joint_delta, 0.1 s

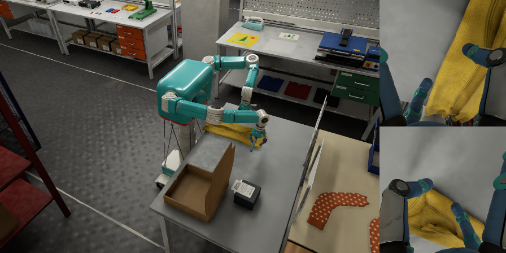R joints 98 27 -96 55 -70 77 47, 584 -114 892, -1 0 -100, -100 6 1, 38, tips 0 -26 124, 93 0 111, 0 26 123, -94 0 111. L joints 92 43 -86 107 -86 77 58, 413 107 883, -1 0 -100, 92 -40 -1, 59, tips 0 42 123, 96 0 109, 0 -31 123, -96 0 109. Torso joints 394. Base. Camera 843 -1386 2131, -38 65 -66, 87 49 -3

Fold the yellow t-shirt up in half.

R497497499498503493539499t500500500i503500497m500500500r496500496 L496491502443507504476485t500488500i500500500m500505500r500500500 B500500500
